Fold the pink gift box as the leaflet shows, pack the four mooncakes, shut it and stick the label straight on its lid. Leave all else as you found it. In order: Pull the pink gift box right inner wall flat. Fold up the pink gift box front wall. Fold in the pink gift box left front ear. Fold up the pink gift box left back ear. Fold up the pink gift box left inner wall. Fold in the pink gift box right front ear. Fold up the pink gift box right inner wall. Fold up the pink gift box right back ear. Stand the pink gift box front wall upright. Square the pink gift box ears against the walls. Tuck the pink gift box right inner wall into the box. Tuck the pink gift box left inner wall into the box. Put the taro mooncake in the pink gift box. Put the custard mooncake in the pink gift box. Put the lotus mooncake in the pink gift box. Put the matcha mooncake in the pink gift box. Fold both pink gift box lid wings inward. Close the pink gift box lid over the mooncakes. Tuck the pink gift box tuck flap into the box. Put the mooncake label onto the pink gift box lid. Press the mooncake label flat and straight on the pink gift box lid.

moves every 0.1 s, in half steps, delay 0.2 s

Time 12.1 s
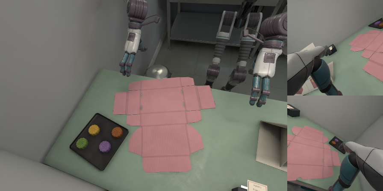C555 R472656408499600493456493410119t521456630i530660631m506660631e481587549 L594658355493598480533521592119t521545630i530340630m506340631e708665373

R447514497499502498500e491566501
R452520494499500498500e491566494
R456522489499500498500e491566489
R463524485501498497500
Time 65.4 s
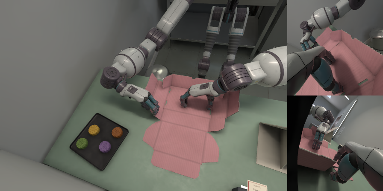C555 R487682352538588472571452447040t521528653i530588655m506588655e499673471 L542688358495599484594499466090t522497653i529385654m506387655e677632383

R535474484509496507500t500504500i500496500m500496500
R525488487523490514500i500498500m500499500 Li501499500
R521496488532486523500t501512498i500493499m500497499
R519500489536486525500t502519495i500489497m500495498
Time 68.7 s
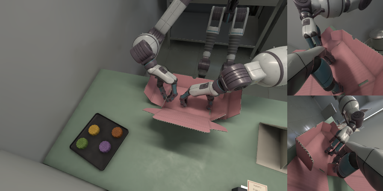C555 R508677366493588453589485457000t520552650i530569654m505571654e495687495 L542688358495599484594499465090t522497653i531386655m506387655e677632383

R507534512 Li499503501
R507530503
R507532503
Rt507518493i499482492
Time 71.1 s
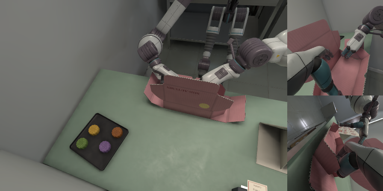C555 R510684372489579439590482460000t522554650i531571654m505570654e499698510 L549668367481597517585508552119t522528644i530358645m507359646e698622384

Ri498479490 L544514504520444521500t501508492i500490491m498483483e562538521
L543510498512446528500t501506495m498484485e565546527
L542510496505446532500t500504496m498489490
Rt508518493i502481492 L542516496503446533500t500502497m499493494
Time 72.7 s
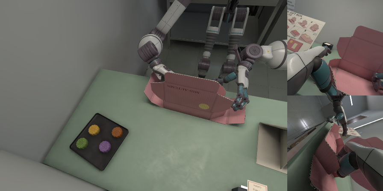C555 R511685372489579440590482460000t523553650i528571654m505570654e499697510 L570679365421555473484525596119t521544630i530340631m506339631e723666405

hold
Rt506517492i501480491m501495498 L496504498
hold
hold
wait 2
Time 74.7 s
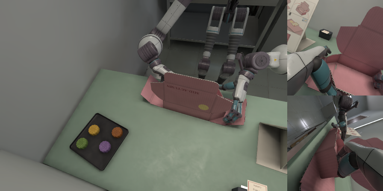C555 R510685372489579440590482460000t521554650i530572654m505570654e499697510 L563685357422563499496496600119t520545630i530340631m506339631e719657399

hold
L496502498t503499501
L495502496502500499500
L488502496504508500500
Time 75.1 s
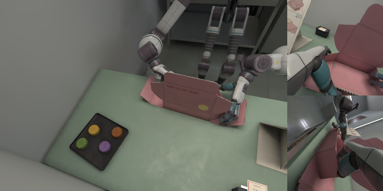C555 R510685372489579440590482460000t521554650i530572654m505570654e499697510 L562684357422563504500493600119t521545630i530340631m506339631e719656398

L481502495504516500500e495476487
L476500495505520501500e494472485
L475498497505520501500e492472486
L474500499505522501500e487474487
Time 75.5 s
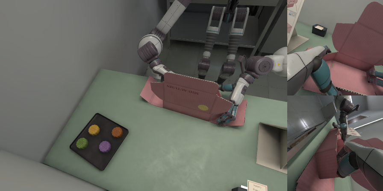C555 R510685372489579440590482460000t521554650i530572654m505570654e499698510 L560684358422562512508492599119t521545630i530340631m506339631e718653397

L472500500504522502500e485474486
L473504502504522502500t502498501e484472484
L472504503504520502500e481470483
L474506504504516500500
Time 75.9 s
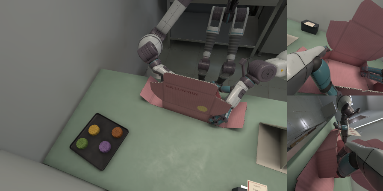C555 R510685372489579440590482460000t521554650i530572655m506570654e499697510 L556683359424560526524489596119t522545629i530340630m506339631e717648394

L477506509504514500500t502498502
L479508512504514500500i502504503m501503502
L483508515504516500500i503505504
L489506516503514498500t499497501i504507505m501506503
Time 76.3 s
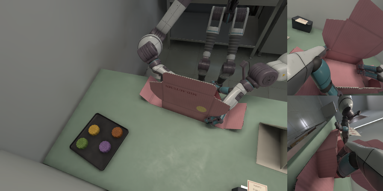C555 R510685372489579440590482459000t521554650i530572655m506569654e499697510 L553683359426558534533487594119t523545629i528337627m505336629e715642392

L494506517503514498500i505508507m501507504
L498504520503514498500t498498501i505509507
L501504521503512498500t498499500i505510508m500508504
L497504518503512498500t497500499i505510508m500508504
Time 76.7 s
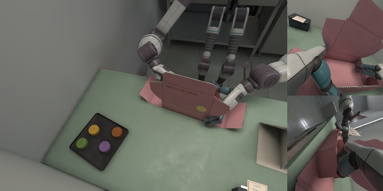C555 R510685372489579440590482459000t521554650i530572655m506569654e499697510 L554682360428557539537485592119t524543631i528336627m506336629e715640391

L494504513505512497500i505509507m500508504
L492502510t499501499i505508507m500508504
L492502510505510497500i505508506
Lt500502499m499507503
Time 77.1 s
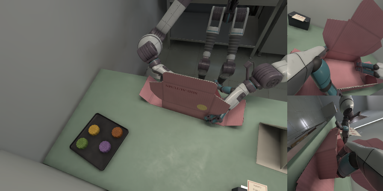C555 R510685373489579440590482460000t521554650i530571654m506569654e499697510 L555682361429556542539482590119t520543631i529341630m507339631e716638391

Li504506504
Lt500501499
Li504504503m498506503
Li504503503
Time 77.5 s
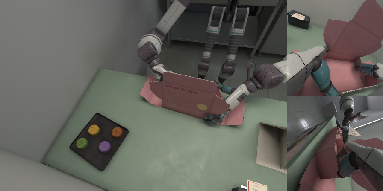C555 R510685373489579440590482460000t521554650i530571654m506569654e499697510 L556681361429556543539480590119t521545630i530343632m507340632e716637391

L489508509
L488510507i504503502
L487510505t500499500m498506502
L486512504
Lt501499500i503501501m497505502
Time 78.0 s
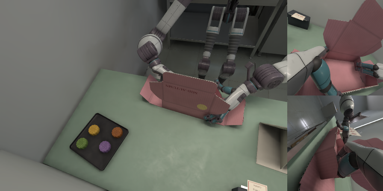C555 R510685372489579440590482460000t521554650i530571654m506569654e499697510 L556682360429556543539481590119t521545629i530342632m507340632e716637391

hold
Lt500499501i503500500m498503502
Li503500500
Li503500500m498503502
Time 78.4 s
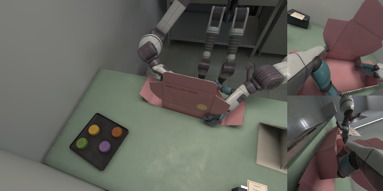C555 R510685372489579440590482459000t521554650i530571654m506569654e499697510 L555682360429556544540480589119t522545629i530343632m506342632e715637390

R504516495 Lt499498501i503499500
R504512495 Lt498498501m499503502
R504506495 Lm499502502
R504502495t502514495i499487495m501496498 Li502500500
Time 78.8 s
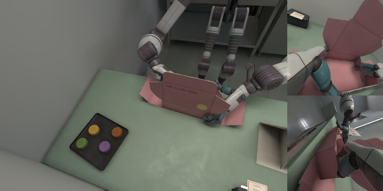C555 R510685373489579440590482459000t521554650i530571654m506569654e499697510 L555682360430556544540480589119t523545629i530341631m505341632e715637390

Rt500505498i500495498m500499499 Lm500502501
Rt499500500i500499500m500501500 Lt498498501
Rt499499500i501499500
Ri500499499m500501500 Lt497497502
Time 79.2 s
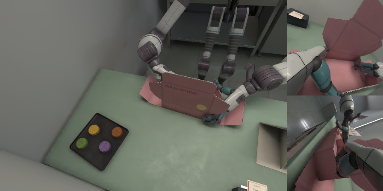C555 R510685372489579440590482460000t522554650i529573655m506569654e498697509 L555682360430556545541479589119t522545629i531340630m505340632e715637390

Rt500499500i500500499m500502500 Li501501501
Rt500498500i500502499m500504500 L498506504
Rt500491501i500506500m500508501
Rt501483502i500510500m500510501 Li500502501
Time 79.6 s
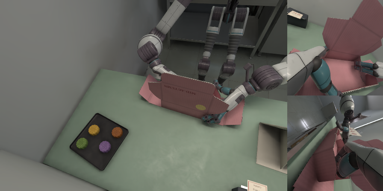C555 R510685372489580440590482460001t521551651i530574655m506570654e498697509 L554682360431556546541479589119t522545629i531340630m505340632e714636390

Rt501478502i500510500m500511501 Lt497497502
Rt501480501i500505500m500507500 Lm500502500
Rt500486500
Rt500494500 Lt496496502
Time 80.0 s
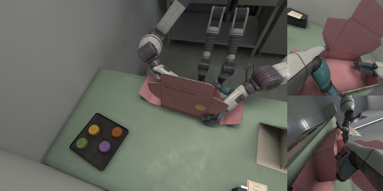C555 R510685372489580441590482460023t521538652i530583655m506580655e499697509 L554682361431556546542479588119t522545629i531340630m506340632e714636390

Rt500504500 Li500502501
Rt500508501
Rt500508500 Li499502502
Rt500506500
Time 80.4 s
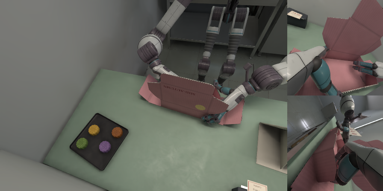C555 R510685372489580440590482460044t522521653i530586655m506585654e499697509 L554682361431556546542479588119t521544630i531340630m506340631e714636390

Rt499505500 Lm499501501
hold
Lt498498501
hold
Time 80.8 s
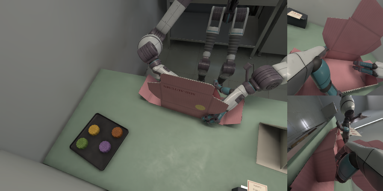C555 R510685372489580440590482460035t522530653i530586655m506585654e499697509 L554682361431556546542479588119t521544630i530340630m506340631e714636390

hold
R503464510t500499500i500502500m500502500 Lt498499501
R506430518502502499500t500497500m500503500e486482488
R502424520508512490500t500496499i500502500
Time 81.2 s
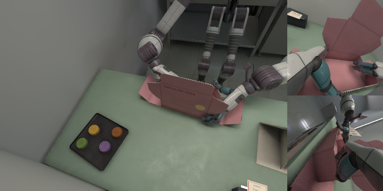C555 R510685372489580440590482460033t521532654i530586655m506585654e499697509 L554682361431556546542479588119t521544630i530340630m506340632e714636390

R498444515515522479500 Lt497498501m500501500
R488456514521534469500
R478460518525542464500
R471464522528544460500t500500501
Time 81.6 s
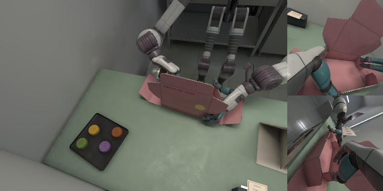C555 R511673375490582444587480454039t521528653i530588655m506588655e496693507 L554682361431556546542479588119t522545630i530340631m505340632e714636390

R465468523528544460500
R462474523528544460500
R464478522528544460500e497496495 Li500502501m501500500
R465484519528544460500e500498493 Lm501500500
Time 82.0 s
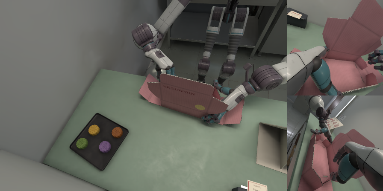C555 R507665380499592462563471428040t521528653i530588655m506588655e494691505 L554682361431556546542479588119t521545630i530340631m506340632e714636390

R465490516528546460500
R465496512526546461500 Lm499500500
R467506511525546464500
R471516506522550466500 Li500501501
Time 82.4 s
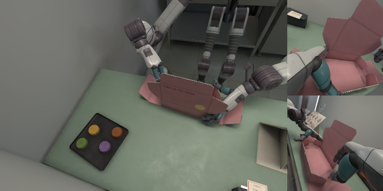C555 R499661386521596480523475406040t521528654i530588655m506588655e494690504 L554682361431556546542479588119t521545630i530341631m506340631e714636390

R474522504518554471500 Lt497497502
R473532502516556472500e524530513
R473538502515554475500e528532511
R482530501510534485500
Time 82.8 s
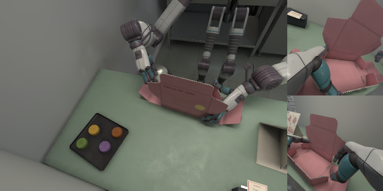C555 R494663388539591484483490402040t521528654i530588655m506588655e495692506 L554682361431556546542479588119t521545630i530340630m506340631e714636390

hold
R499502498500502500500
hold
hold
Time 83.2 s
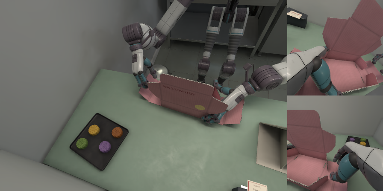C555 R490669388546586479458500409040t521528654i530588655m506588655e499697507 L554682361431556546542479588119t521545630i530340630m505340631e714636390

hold
Re479486520 Lm501499500
Re460472535
Re451464543
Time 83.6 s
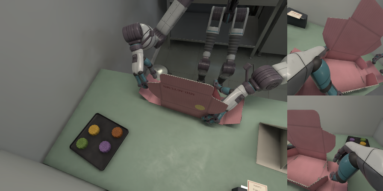C555 R490669388546586479458500409040t521528654i530588655m506588655e499697507 L554682361431556546542479588119t521545630i530340630m505340631e714636390

Re453462542 Lm500501500
R500500500e455460541
R500500500498500501500e455458538 Li500501501
Re457456537
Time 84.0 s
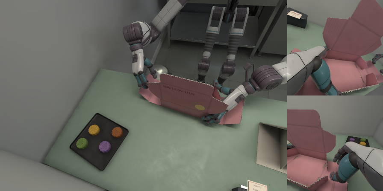C555 R490669388546587479458500409040t521528654i530588655m506588655e490690515 L554682361431556546542479588119t521545630i530340631m506340631e714636390

R498500501e470466527
Lm499500500
hold
Lt497497502
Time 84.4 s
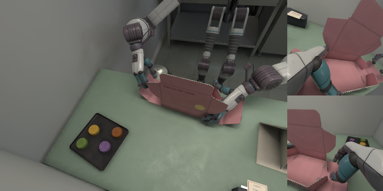C555 R490668388545587479458500409040t521528654i530588655m506588655e482682522 L554682361431556546542479588119t521545630i530340630m506340631e714636390

hold
Li500502501
R500508500
R504534500495504503500
R512554497490508503500
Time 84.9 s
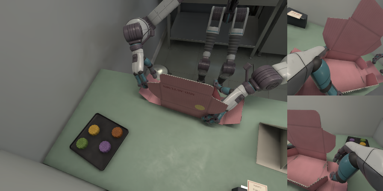C555 R490669388545587479458500409040t521528654i530588655m506588655e482681522 L554682361431556546542479588119t521545630i530340630m506340631e714636390

R525552495490508503500
R536534486493506504500
R548518476
R557508471
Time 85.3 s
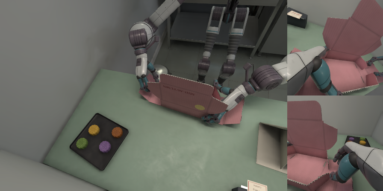C555 R493677387542586472454494411040t521528654i530588655m506588655e485687527 L554682361431556546542479588119t521545630i530340630m506340631e714636390

R560502469
R559500470t501498500i500502500m500502500
R547502474t501494499i500506500m500505500
R537502480t501489499i500511500m500508500
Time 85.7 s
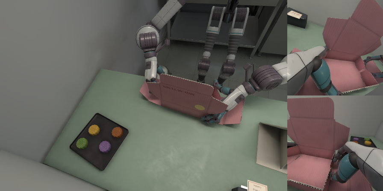C555 R505679381541586471453493412040t521528654i530588655m506588655e489691522 L554682361431556546542479588119t521545630i530340630m506340631e714636390

R532500483t501486499i500514500m500510500 Lt497496502i501501501
R532500483t501483499i500516499m500511500
R534500482t502483500i500517499m500511500
R530500484t502486500i500513499
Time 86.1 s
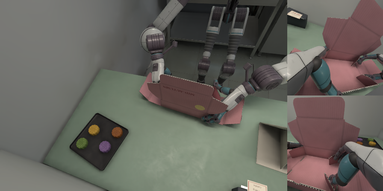C555 R513679377541586471453493412064t521516652i530601655m506599655e492693516 L554682361431556546542479588119t521544630i530340630m505340631e714636390

R517502490m500505500 Lt498497501
Rt501495500i501504500 Li500503502
Rt500508501i500493501m500499500 Lt498498501m501500500
R498496501t500519500i500485501m500496499
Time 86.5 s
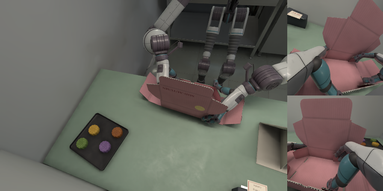C555 R518679374541586471453493412089t522502653i530616654m505606655e494694512 L554682361431556546542479588119t521544630i530339629m505339631e714636390

R493478504t501528499i500480501m500492499 Li500504503
R488458507t501525497i500483499
R486448511t500508499i500493499m500499500
R477450516498494501500t500511498i500488498m500487499 Lm499500500
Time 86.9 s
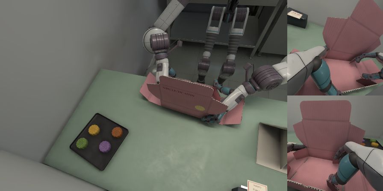C555 R517676375541586471453493412054t522525653i530599655m505600654e494693512 L554682361431556546542479588119t521544630i530340630m506339631e714636390

R456460524492476510500t501517496i500484497m501483498 Lt498499500
R435468532485458518500t501519495i500485497m501484498
R424472536481450523500t499489503i500506502m500504502
R424472536481450523500t498485505i500508503m499505502 Li499502501
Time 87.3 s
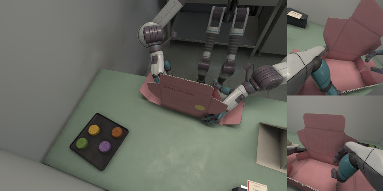C555 R510667379540587472464487408020t523543649i530581652m506585652e489688513 L554682361431556546542479588119t521544630i530341631m506339631e714636390

R426474532481450523500t499491504i500502502m500501501
R428480531480450521500t500501501i500493500m500493500
R429492529476450519500t500505500i500490500m500490500e491490512
R428506527474452515500t500505500i500497500m500490500e502504503 Li500501501
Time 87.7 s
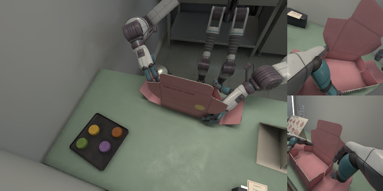C555 R497662386535590473497473404034t521533653i530586654m506588654e480680522 L554682361431556546542479588119t521544630i530341631m505339631e714636390

R430518523470452513500i500497500m500496500 Lt499500500
R432524522469452511500t500503500i500497500m500497500 Li500501501
R432528519469452511500t500506498i500496499 Li500501501
R441526514474458511500t500499500i500501500m500500501
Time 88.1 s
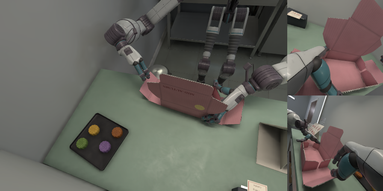C555 R480662392533588466537455419018t522539653i530578654m506577654e480679524 L554682361431556546542479588119t521545630i530341631m505339631e714636390

R467516508485476506500t500498500i500502500m500501500 Li500501501
R489506502495492503500t500506499i500496499m500497499
Rt501517495i500489497m500494497 Lt497498501
Rt502519494i500488496m500494497
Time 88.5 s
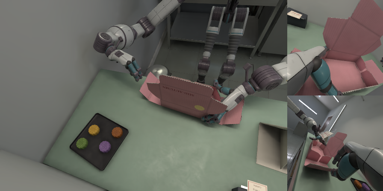C555 R471666394537584461557446438017t522540653i530577654m506576654e481679518 L554682361431556546542479588119t522545629i530340630m505339631e714636390

Rt499493502i500505502m500502501
Rt499490503i500507502m500503502
R497504499t499489503i500506502m500504502
Rt500495502 Lt497497501
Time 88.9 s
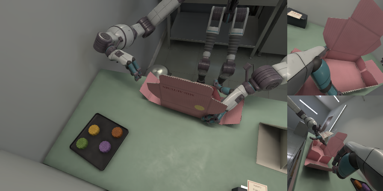C555 R471666394536585461557447438004t522548651i530572653m506573653e481679518 L554682361431556546542479588119t522545629i530340630m505339631e714636390

Ri500500501
hold
Lt498498501
R500502500
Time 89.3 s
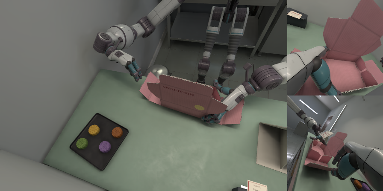C555 R470666394536585461557447438015t521540653i530576655m506575654e481679518 L554682361431556546542479588119t521544630i530340630m505339631e714636390

R501524502495500496500
R500554504488500488500
R505576504483500482500
R508576502483502482500
R524560493488500488500 Li500502501
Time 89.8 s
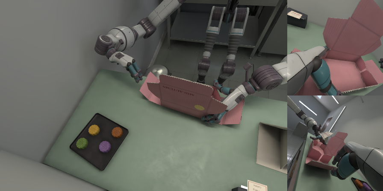C555 R471669394538583459556444439014t521540654i530575655m506575654e484683519 L554682361431556546542479588119t521544630i530340630m505339631e714636390

R538538482495498496500 Lt499498501
R547506474495492496500
R546480472494484494500
R539468476493482492500t500497500i500504500m500504501 Lt499499501
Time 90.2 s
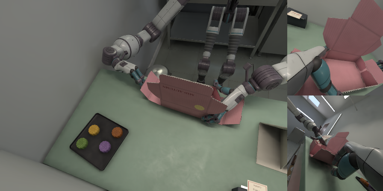C555 R475683393546574451550432446014t521540654i530575655m506575654e492693520 L554682361431556546542479588119t521544630i530340630m505339631e714636390

R533474481494484494500t500493500i500507500m500509501
R529480483496484493500t500490500i500510500m500513500
R531482482497484495500t500499500i500503500m500502500
R533484478497486495500t500501500i500502501m500498500 Lt497498501
